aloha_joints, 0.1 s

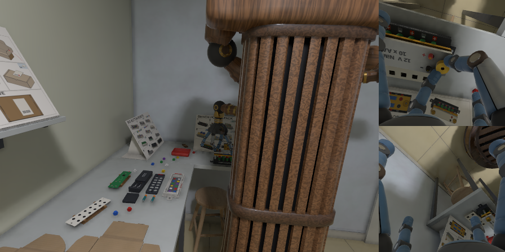R joints 81 88 -106 140 76 -81 -30, 428 -350 287, 0 0 -100, 0 100 0, 195, tips 0 -110 179, 109 0 179, 0 109 179, -109 0 179. L joints -80 52 114 123 -46 -94 -83, 470 204 101, 0 0 -100, -84 54 0, 17, tips 0 18 178, 116 0 177, -4 -18 178, -115 0 177. Torso joints 494. Base. Camera -856 294 553, 97 7 -23, 9 -100 4
[-1.393, 0.914, 1.986, 2.148, -0.810, -1.636, -1.446, 0.09, 0.000, 0.018, 0.178, 0.116, 0.000, 0.177, -0.004, -0.018, 0.178, -0.115, 0.000, 0.177, 1.422, 1.540, -1.856, 2.442, 1.327, -1.415, -0.526, 1.00, 0.000, -0.110, 0.179, 0.109, 0.000, 0.179, 0.000, 0.109, 0.179, -0.109, 0.000, 0.179, 0.494, 0.000, 0.000, 0.000]

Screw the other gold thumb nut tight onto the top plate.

[-1.394, 0.911, 1.985, 2.150, -0.807, -1.639, -1.457, 0.01, -0.003, -0.003, 0.165, 0.116, 0.000, 0.177, 0.007, 0.016, 0.153, -0.116, 0.000, 0.177, 1.422, 1.540, -1.856, 2.442, 1.327, -1.414, -0.526, 1.00, 0.000, -0.110, 0.179, 0.109, 0.000, 0.179, 0.000, 0.109, 0.179, -0.109, 0.000, 0.179, 0.494, 0.000, 0.000, -0.001]
